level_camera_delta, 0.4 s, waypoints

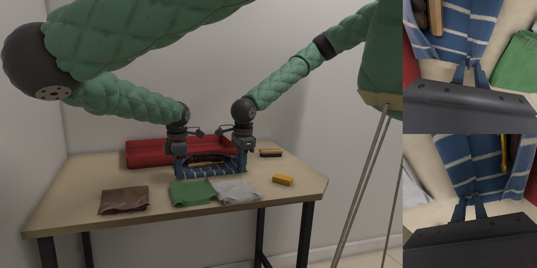R 145 401 954, 0 100 0, -21 0 98, 20. L -80 401 894, 0 100 0, 25 0 -97, 22. Base. Camera 417, 0 28 96, 100 0 0

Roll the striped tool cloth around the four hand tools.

R501500500500500502498 L499500500500500500496 B500500500
